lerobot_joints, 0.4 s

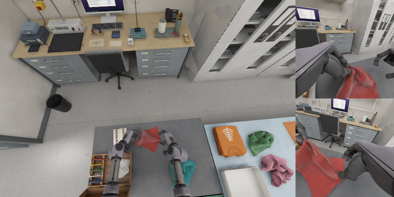R joints -23 -10 88 33 -29 -21, 302 -105 917, 6 44 -90, 100 -3 5, 43, tips 15 18 124, 23 76 126, 5 76 125, -11 40 66, -27 38 59. L joints -20 -7 89 57 -37 -31, 329 59 955, 7 -67 -74, -99 1 -11, 0, tips 16 -31 124, 20 -46 124, 5 -43 123, -12 -43 56, -28 -40 51. Torso joints 776. Base. Camera 220 -2 1867, 41 -1 -91, -3 -100 0
{"right_j1.pos": -22.9, "right_j2.pos": -10.1, "right_j3.pos": 88.3, "right_j4.pos": 32.9, "right_j5.pos": -29.1, "right_j6.pos": -21.5, "right_grip.pos": 45, "right_thumb_x.pos": 14.8, "right_thumb_y.pos": 17.8, "right_thumb_z.pos": 124.3, "right_index_x.pos": 23.1, "right_index_y.pos": 75.8, "right_index_z.pos": 125.9, "right_middle_x.pos": 5.0, "right_middle_y.pos": 75.6, "right_middle_z.pos": 125.4, "right_ring_x.pos": -11.3, "right_ring_y.pos": 40.4, "right_ring_z.pos": 66.0, "right_little_x.pos": -27.1, "right_little_y.pos": 37.8, "right_little_z.pos": 59.2, "left_j1.pos": -19.8, "left_j2.pos": -7.4, "left_j3.pos": 89.2, "left_j4.pos": 56.9, "left_j5.pos": -36.8, "left_j6.pos": -31.2, "left_grip.pos": 0, "left_thumb_x.pos": 15.9, "left_thumb_y.pos": -31.0, "left_thumb_z.pos": 123.7, "left_index_x.pos": 20.3, "left_index_y.pos": -45.8, "left_index_z.pos": 124.1, "left_middle_x.pos": 5.0, "left_middle_y.pos": -43.2, "left_middle_z.pos": 123.1, "left_ring_x.pos": -11.8, "left_ring_y.pos": -42.8, "left_ring_z.pos": 55.6, "left_little_x.pos": -27.8, "left_little_y.pos": -40.5, "left_little_z.pos": 50.8, "t1.pos": 776.3, "forward.pos": 0.0, "left.pos": 0.0, "turn_left.pos": 0.0}

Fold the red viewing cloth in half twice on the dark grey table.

{"right_j1.pos": -20.8, "right_j2.pos": -10.2, "right_j3.pos": 81.9, "right_j4.pos": 34.6, "right_j5.pos": -24.8, "right_j6.pos": -26.1, "right_grip.pos": 37, "right_thumb_x.pos": 14.8, "right_thumb_y.pos": 19.8, "right_thumb_z.pos": 124.3, "right_index_x.pos": 22.9, "right_index_y.pos": 73.0, "right_index_z.pos": 125.8, "right_middle_x.pos": 5.0, "right_middle_y.pos": 73.1, "right_middle_z.pos": 125.4, "right_ring_x.pos": -11.3, "right_ring_y.pos": 39.4, "right_ring_z.pos": 66.0, "right_little_x.pos": -27.1, "right_little_y.pos": 37.8, "right_little_z.pos": 60.2, "left_j1.pos": -19.8, "left_j2.pos": -7.3, "left_j3.pos": 89.2, "left_j4.pos": 56.9, "left_j5.pos": -36.8, "left_j6.pos": -31.2, "left_grip.pos": 0, "left_thumb_x.pos": 16.0, "left_thumb_y.pos": -40.1, "left_thumb_z.pos": 121.2, "left_index_x.pos": 19.8, "left_index_y.pos": -40.2, "left_index_z.pos": 121.5, "left_middle_x.pos": 5.0, "left_middle_y.pos": -40.5, "left_middle_z.pos": 121.4, "left_ring_x.pos": -11.5, "left_ring_y.pos": -42.0, "left_ring_z.pos": 56.2, "left_little_x.pos": -27.6, "left_little_y.pos": -40.6, "left_little_z.pos": 50.8, "t1.pos": 776.3, "forward.pos": 0.0, "left.pos": -0.1, "turn_left.pos": 0.0}
